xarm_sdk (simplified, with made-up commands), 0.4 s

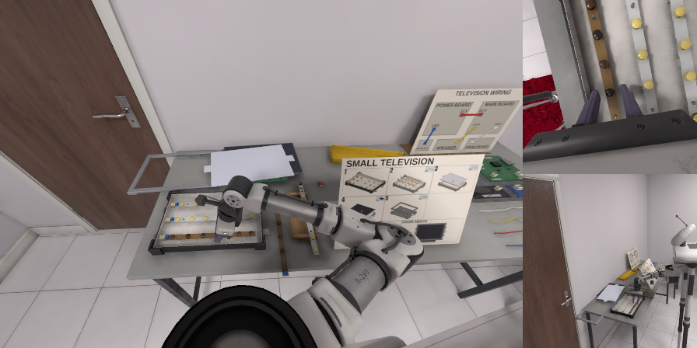R 580 40 36, 7 37 -93, 98 -21 0, 36. Base. Camera 248 -20 625, 68 -18 -72, -25 -97 0
arm.set_servo_cartesian([579.8, 39.6, 35.5, -179.7, -22.0, 78.0])
arm.set_gripper_position(276)
base.move(0.0, 0.0, 0.0)

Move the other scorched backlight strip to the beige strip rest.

arm.set_servo_cartesian([580.0, 41.8, 30.0, -179.8, -22.0, 78.0])
arm.set_gripper_position(0)
